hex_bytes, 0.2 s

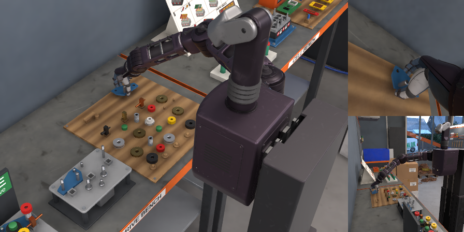R -149 1080 1350, 0 100 0, -61 0 79, 44, tips 13 8 105, 20 66 105, 5 63 106, -9 34 55, -18 33 50. Base. Camera 1990, 2 67 75, 100 -3 0

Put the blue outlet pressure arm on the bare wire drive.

7FB8007D8800800800ACA8078787E67FA7C47F38007D37EB8018007D87FE8007EF800800800
